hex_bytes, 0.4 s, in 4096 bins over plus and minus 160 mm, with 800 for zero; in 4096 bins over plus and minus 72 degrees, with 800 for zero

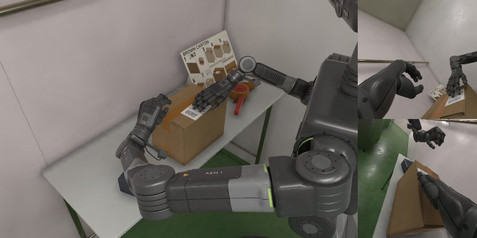R 144 763 981, -20 98 -8, -86 -21 -46, 24, tips 56 104 74, 26 138 103, -1 148 107, -17 144 98, -40 123 85. L -55 626 828, 41 31 86, -15 95 -27, 13, tips 15 -33 124, 24 -60 125, 7 -61 125, -10 -40 66, -22 -39 59. Base. Camera 1705, -1 64 77, 100 2 0

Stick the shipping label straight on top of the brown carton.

81295F7137E88097C0EF88008008007FD83D7C981D8127F38008008008008008007EF809800800800800DE0800800800800800800800800800800800800800800800802800801
